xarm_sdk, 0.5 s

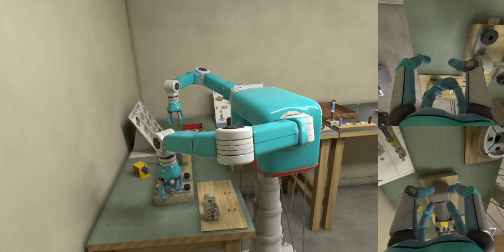R 404 -335 200, -1 0 -100, -49 87 0, 38, tips 0 -26 123, 26 0 123, 0 26 123, -26 0 123. L 487 199 109, 0 1 -100, 63 -77 -1, 0, tips 0 28 123, 35 0 123, 0 18 81, -35 0 123. Base. Camera 501 958 634, -12 -93 -33, -98 16 -8
right.set_servo_cartesian([404.4, -334.6, 200.4, 179.7, -0.2, -150.8])
right.set_gripper_position(258)
right.move_thumb(0.0, -25.5, 122.8)
right.move_index(25.7, 0.0, 122.9)
right.move_middle(0.0, 26.2, 123.3)
right.move_ring(-26.1, 0.0, 122.9)
left.set_servo_cartesian([486.7, 199.2, 108.7, -179.5, -0.1, 39.3])
left.set_gripper_position(0)
left.move_thumb(0.0, 28.2, 123.4)
left.move_index(34.9, 0.0, 123.3)
left.move_middle(0.0, 17.6, 81.4)
left.move_ring(-35.0, 0.0, 123.5)
base.move(0.0, 0.0, 0.0)

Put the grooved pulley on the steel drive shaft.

right.set_servo_cartesian([404.1, -334.7, 200.6, 179.7, -0.2, -150.8])
right.set_gripper_position(256)
right.move_thumb(0.0, -25.6, 122.8)
right.move_index(25.6, 0.0, 122.9)
right.move_middle(0.0, 26.3, 123.3)
right.move_ring(-25.8, 0.0, 122.9)
left.set_servo_cartesian([449.1, 190.2, 107.6, -180.3, -1.2, 73.1])
left.move_thumb(0.0, 28.6, 123.3)
left.move_index(34.4, 0.0, 123.2)
left.move_middle(0.0, 17.2, 79.6)
left.move_ring(-35.2, 0.0, 123.4)
